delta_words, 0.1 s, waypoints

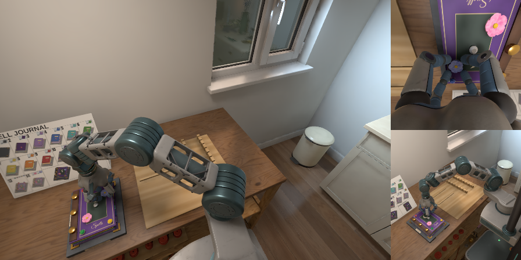R -389 715 374, 0 100 0, -92 0 39, 38, tips 0 -28 159, 28 0 157, 0 30 158, -29 0 158. Base. Camera 794, 0 69 73, 100 0 0

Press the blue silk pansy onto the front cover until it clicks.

R right 1 up 3 ccw 1 open 7t500493499i506500500m500506499r494500499 B500500500
